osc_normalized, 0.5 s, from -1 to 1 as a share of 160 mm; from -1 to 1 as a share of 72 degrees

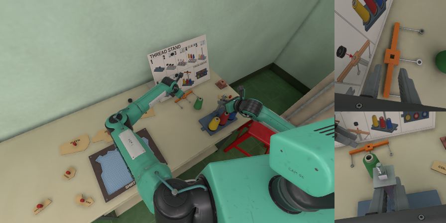R 569 -144 156, 71 29 -64, 39 -92 0, 11. L 730 57 59, 29 -48 -83, -85 -52 0, 28. Base. Camera 51 298 913, 54 -13 -83, -16 -99 5

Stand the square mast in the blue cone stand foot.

[-0.009, -0.004, -0.025, 0.000, 0.000, 0.000, 0.99, 0.000, 0.000, 0.000, 0.000, 0.000, 0.000, 0.48, 0.000, 0.000, 0.000]
